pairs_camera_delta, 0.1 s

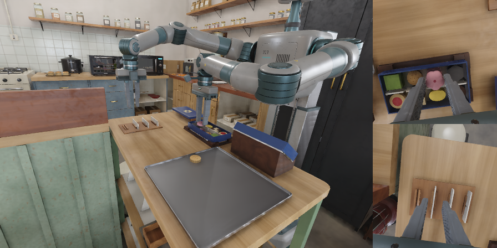R -259 -95 879, -5 93 35, 85 -15 50, 30. L 72 -15 840, -5 94 35, -52 -32 79, 40. Base. Camera 345, 5 -93 -35

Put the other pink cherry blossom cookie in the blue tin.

R: position x=+0 y=+0 z=+0 rotation rx=+0.1 ry=+0.0 rz=+0.1 | L: position x=-1 y=+3 z=+0 grip=-2 | base forward=+0 left=+0 turn_left=+0.0
